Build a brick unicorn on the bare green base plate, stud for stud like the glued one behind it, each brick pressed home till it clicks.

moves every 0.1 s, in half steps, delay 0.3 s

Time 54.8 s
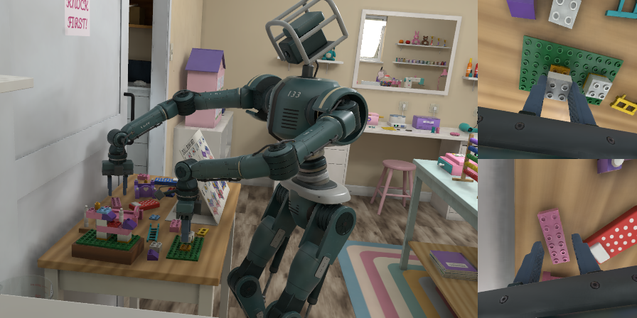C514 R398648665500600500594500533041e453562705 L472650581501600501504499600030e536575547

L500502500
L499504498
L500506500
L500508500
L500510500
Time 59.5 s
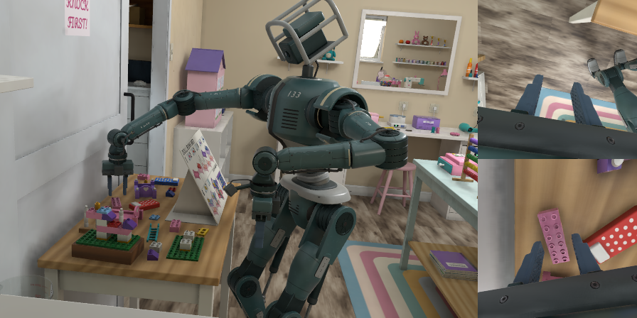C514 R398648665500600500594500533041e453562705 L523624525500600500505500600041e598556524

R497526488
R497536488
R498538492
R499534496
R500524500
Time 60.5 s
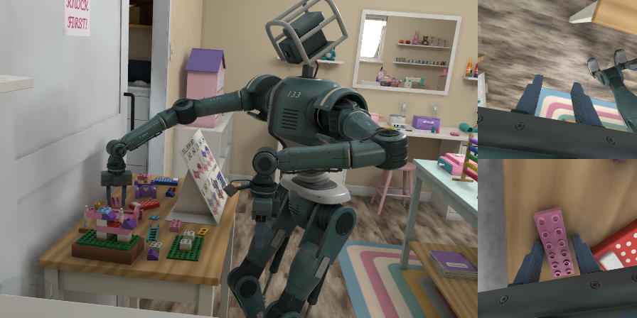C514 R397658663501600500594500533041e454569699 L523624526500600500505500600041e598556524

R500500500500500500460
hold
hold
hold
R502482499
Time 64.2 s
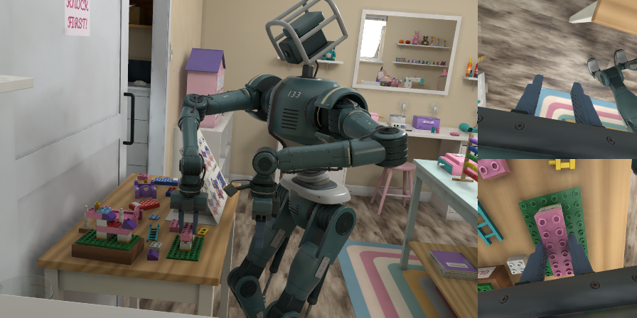C514 R474648587500600500600500497030e466559655 L523624526500600500505500600041e597555523

R501514502
R503522503
R503532505501500498500
R506538507
R506536507
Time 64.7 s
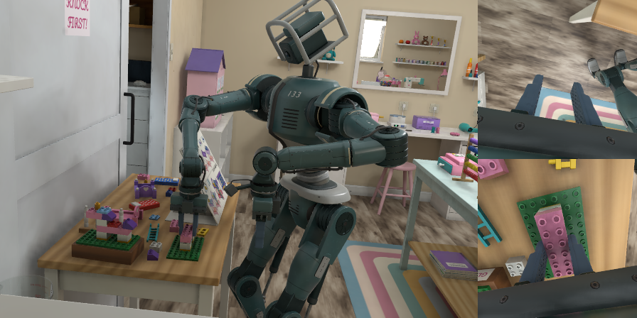C514 R474649587500600500600500497030e467560654 L523624526500600500505500600041e597555523

hold
hold
R503518503
R501504502500500500500
R500500500
hold
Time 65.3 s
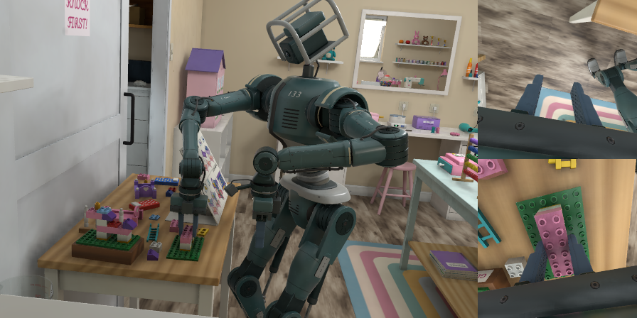C514 R474650587500600499600500496030e467561654 L523624526500600500505500600041e597555523

hold
hold
R500500500500500500514
hold
hold
R500500500
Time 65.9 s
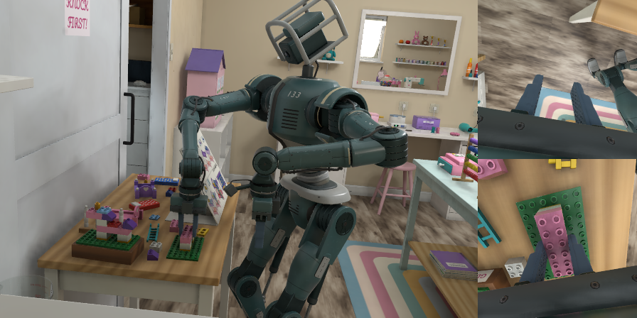C514 R474650587500600499600500496030e467561655 L523624526500600500505500600041e597555523

R500496500
R500480500
R497464503500502500500
R484448517500508500500
R468442535502514499500
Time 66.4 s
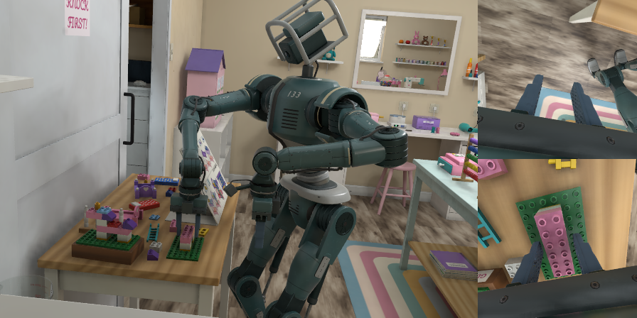C514 R474650587500600499600500497044e467561655 L523624526500600500505500600041e597555523

R444446561502524499500 L500500500
R431458581502530499497
R424470593502536499500e463464585
R427478598504538499500e470466589
R431488604504542499500
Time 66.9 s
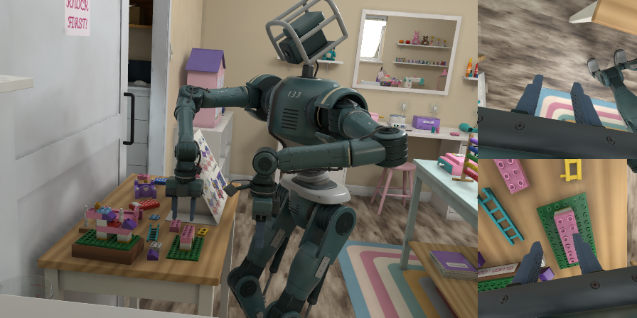C514 R467638594500600500599500486044e461551663 L523624526500600500505500600041e597555523

R438496608504544499500
R448506613504546499500
R457510617503546497500
R468514620503548497500
R479514624503548497500
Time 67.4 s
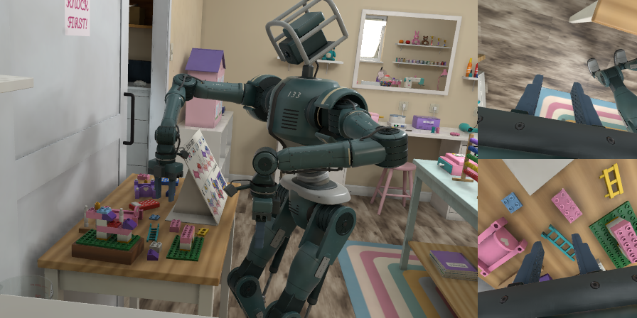C514 R448632620501600502588500452041e453544687 L523624526500600500505500600041e598555523

R492516624503548497500e516510612
R496514625502548499500e524514614
R502516624501546498500e536522619
R504514623503544497500e545522614
R505518625503542497500e553518606
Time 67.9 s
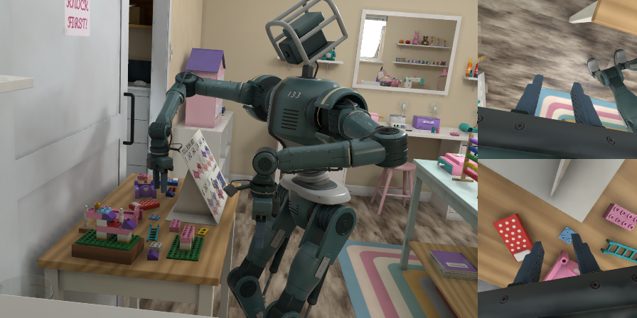C514 R441636652505600502560499420041e453545715 L523624526500600500505500600041e598555523

R502516624501542498500
R502520624501538498500
R500520624501534498500
R500524622501528498500
R498526616501522498500
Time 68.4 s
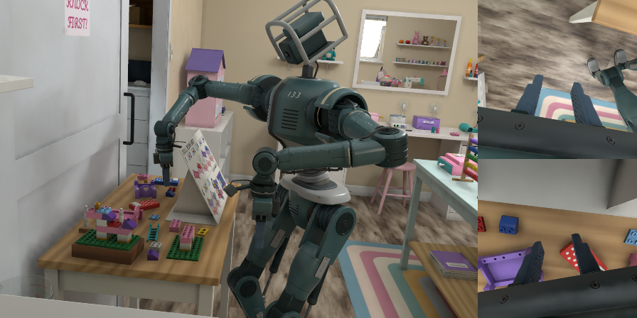C514 R441640685507600501523499403041e466549744 L523624526500600500505500600041e598555523

R498528602502512499500
R498528583
R499528556
R498524532
R500516515
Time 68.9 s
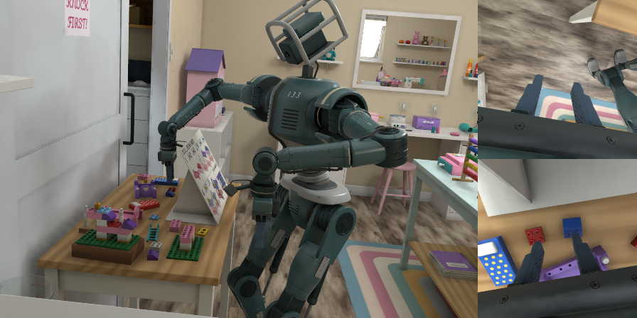C514 R441646715509600500500500400041e482552761 L523624526500600500505500600041e598555523

hold
hold
hold
R500510500
R502522499
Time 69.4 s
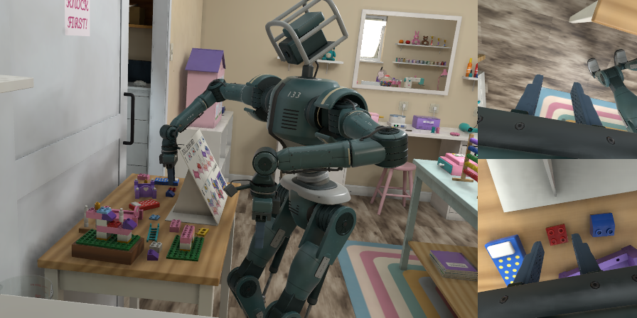C514 R441651724509600500500500400041e484553762 L523624526500600500505500600041e598555523

R502530501
R502530499
R502526501
R500518500
R500510500
hold
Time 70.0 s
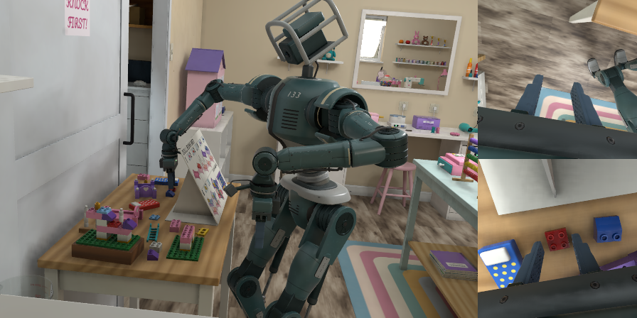C514 R441656724509600500500500400041e481554760 L523624526500600500505500600041e597555523

R500500500
R500500500500500500460
hold
R500500500
hold
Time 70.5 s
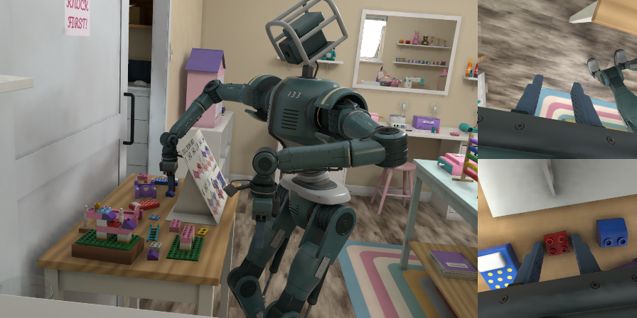C514 R441659724509600500500500400041e480554759 L523624526500600500505500600041e597555523

hold
hold
R499482496
R497462490
R495444472
R495436450
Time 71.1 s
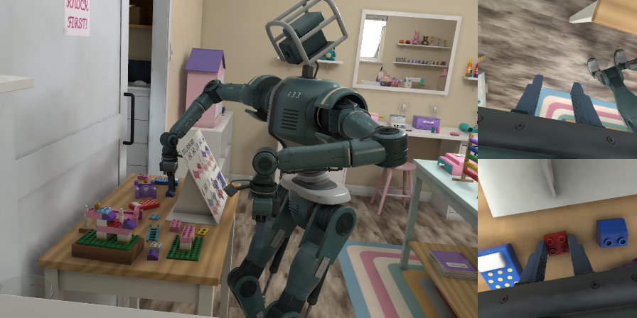C514 R441659724509600500500500400031e480554759 L523624526500600500505500600041e598555523

R493434421
R492440403
R495454389
R497466381e446502444
R500476378e438504432
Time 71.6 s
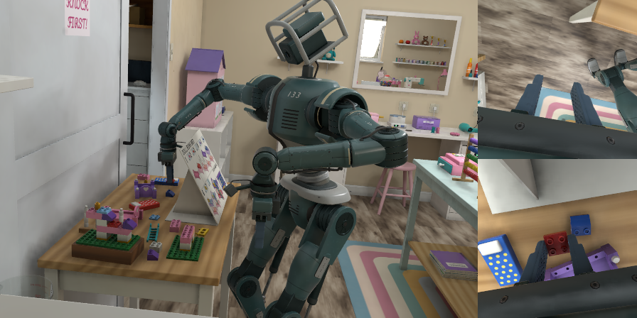C514 R440645713509600500500500400031e481552760 L523624526500600500505500600041e597555523

R504486377500498500500
R502492375500488500500
R504496375500476500500
R504498377498462501500
R507502378498452501500
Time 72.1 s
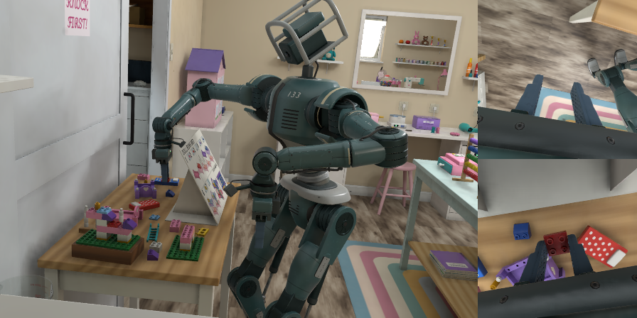C514 R440636683509600501501501400031e466552745 L523624526500600500505500600041e597555523

R510506377498444501500
R517508377498440501500e475506383
R528506381498438501500
R537504384500436500500
R549504389500434500500
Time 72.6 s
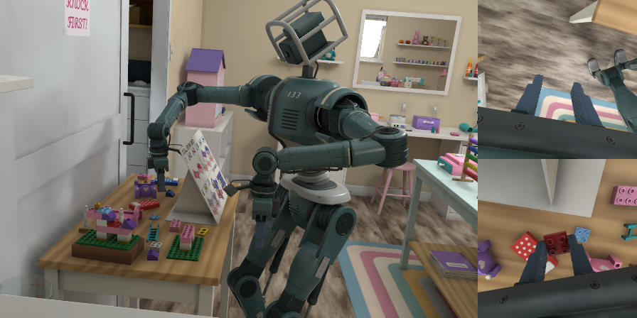C514 R442636650509600504536500407031e454555717 L523624526500600500505500600041e597555523

R558504391498434501500
R560502393498436501500
R563502394498440501500
R563504396500444500500
R560508401500448500500
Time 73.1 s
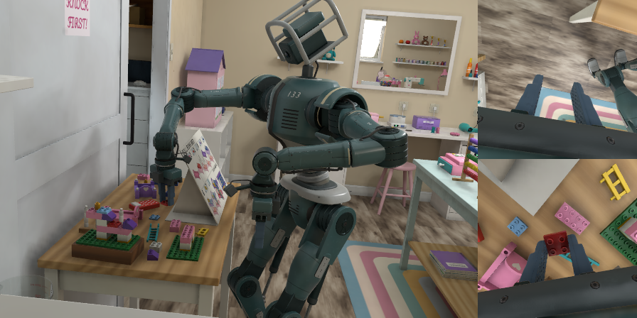C514 R453638621505600508582500442031e453557687 L523624526500600500505500600041e597555523

R555512411498458501500
R545514428498470501500
R531518452500482500500
R517520471500492500500
R509514487
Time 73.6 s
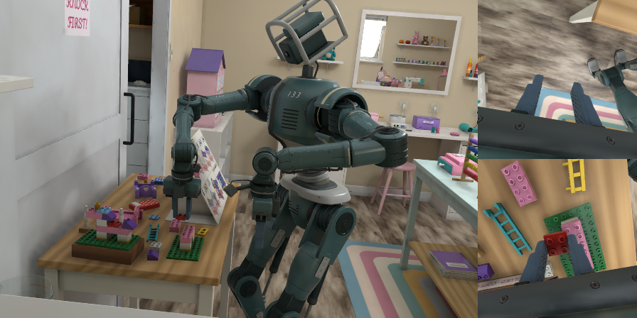C514 R469639594501600509599500487031e463561661 L523624525500600500505500600041e597555523

hold
hold
R498500501
hold
hold
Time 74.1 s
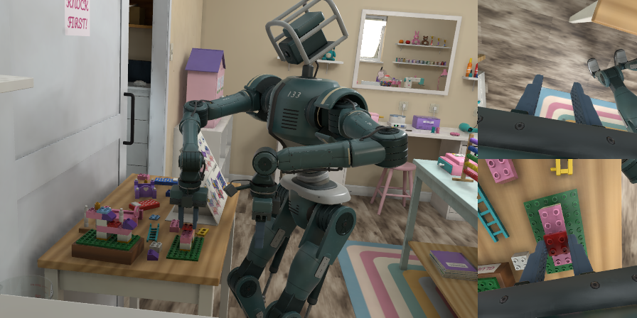C514 R474643587500600509600500496031e468564653 L523624526500600500505500600041e597555523

R501504502
R501510502500498500500
R501510502
R500508500
R500506500
R500508500
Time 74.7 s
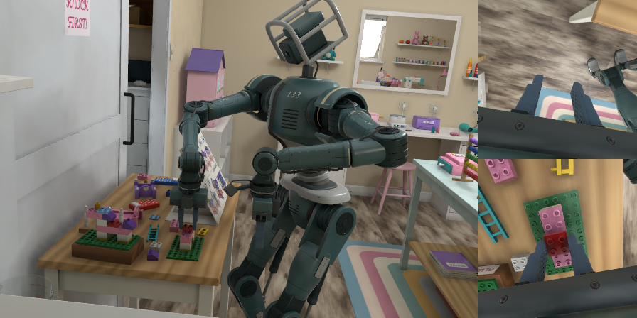C514 R473644587500600509600500496031e468565654 L523624526500600500505500600041e597555523

R500510500
R500514500
R501518502
R502522501499500498500
hold
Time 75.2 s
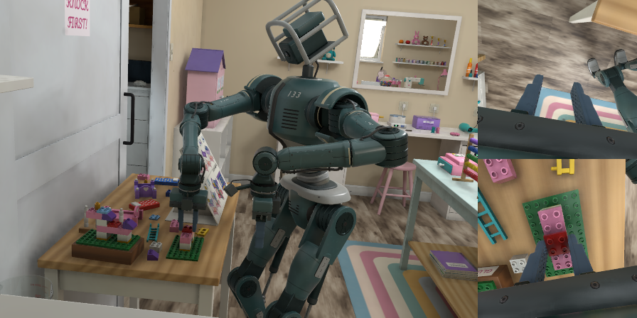C514 R473645587500600509600500496031e469566653 L523624526500600500505500600041e597555523

hold
hold
R501510502
R500502500500500500500
R500500500
hold
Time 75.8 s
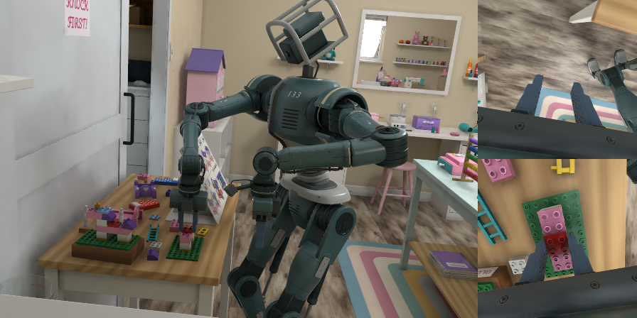C514 R473646587500600509600500496031e469566653 L523624526500600500505500600041e597555523

hold
hold
R500500500500500500514
hold
hold
hold
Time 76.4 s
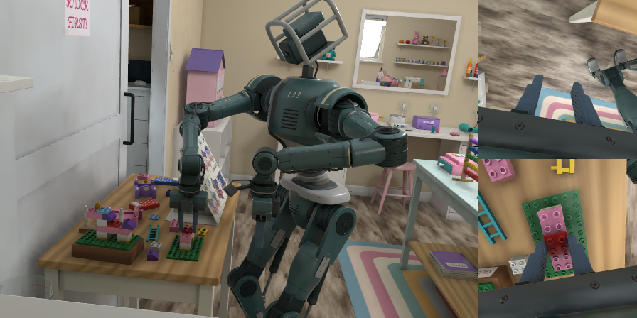C514 R473646587500600509600500496031e469566653 L523624526500600500505500600041e598555523

R500496500 L498500501500500500495
R500482500 L486492510
R498462501 L470486520
R493440512 L451482534
R486422526 L435482544
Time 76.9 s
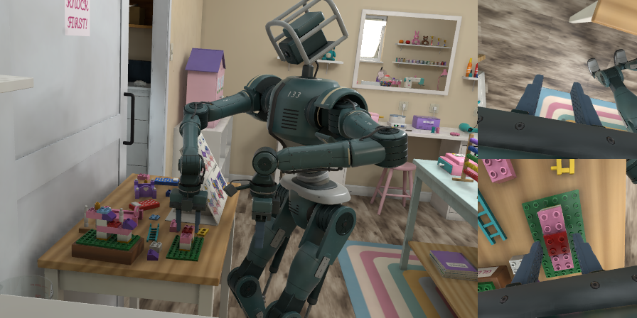C514 R473645587500600509600500496045e469566653 L523624526500600500505500600037e597555523

R480406543498500501500e460438550 L418484557500502500500
R477398552498500499497e459430563 L406490565
R465402563 L401494570500504500500
R451416571 L399498571
R432444578500500500500 L401502570501502502500
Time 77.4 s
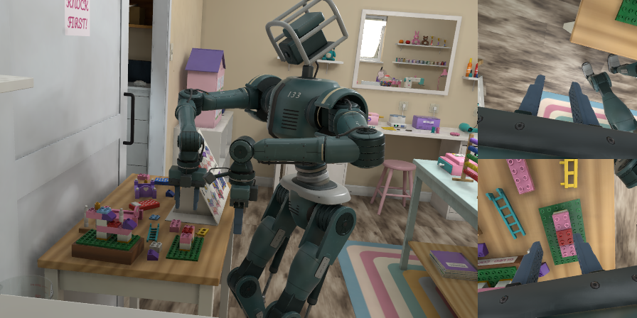C514 R470626594500600508600501496044e462555660 L507620537500600500506500600036e583556523

R420468581498500501500 L401508570501502502500
R419488590 L400518568
R423498597 L402528568498504501500
R431502606499500498500 L408542566
R438500610498500499500 L413556563501504502500
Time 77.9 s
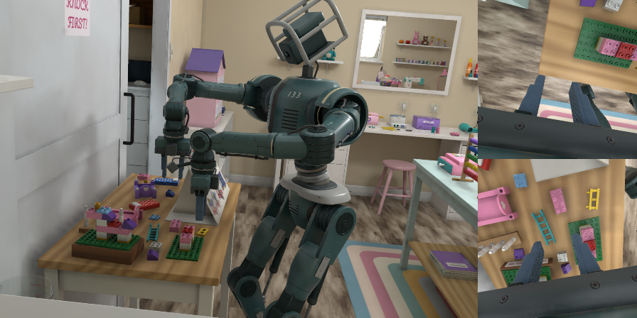C514 R454610613500600506600500496042e454544682 L481620556500600501508499600036e555559529

R447500612 L421570554
R452500614498500501500 L430578548
R456500615e523494601 L446576537499502502500
R463500618 L458568528
R472498619498500501500 L472552518
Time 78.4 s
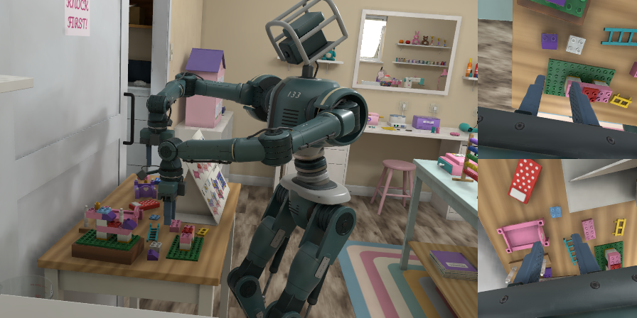C514 R438610641500600504600500497042e452544709 L458634572500600501510499599036e531566548

R479500624 L480534512
R490504625 L491518506
R496508623500500500500 L496506501
R491518620498500499500e558508578
R482528619e554510564
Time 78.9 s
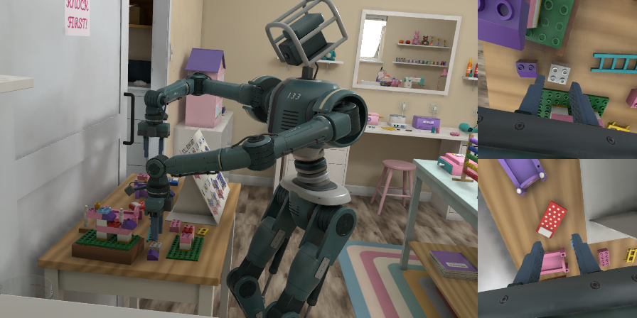C514 R429610673500600502600500497042e461545736 L449647578500600500511500599036e522574563

R472538613
R468542606500502500500
R469538591
R471534576
R478526556
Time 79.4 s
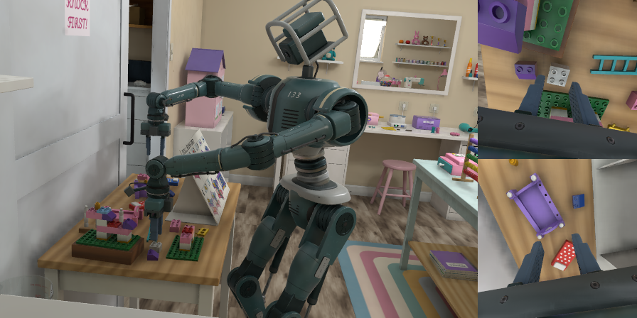C514 R425617703500600501600500497042e476549756 L449648578499600500511500599036e521574564

R485518537
R493508519
hold
hold
hold
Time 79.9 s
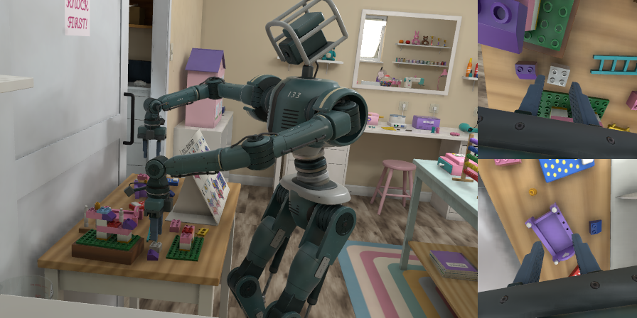C514 R419624719500600500600500496042e480551759 L449648578499600500511500599036e521574564

L501512502
R500500500 L501524502
L501532502
L499530502
L499526502
L500520500
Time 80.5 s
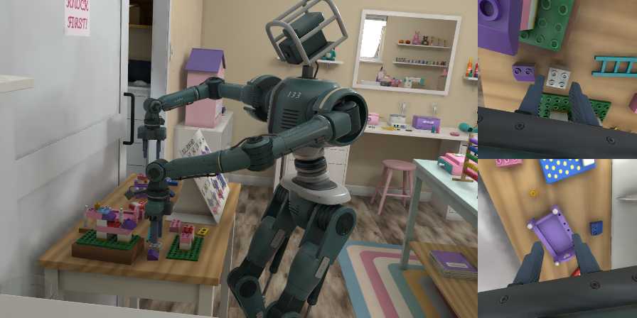C514 R419624719500600501600500496042e480551759 L449651578499600500511500599036e521575565

hold
hold
hold
L500500500500500500463
hold
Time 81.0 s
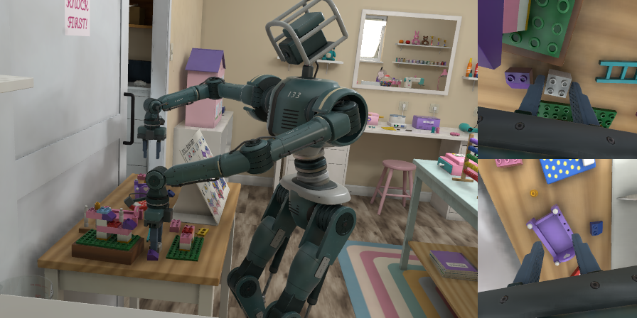C514 R419624719500600501600500496042e480551759 L449656579499600500511500599036e521578569

hold
hold
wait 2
L500482500
L502460499
L506432498500496500500
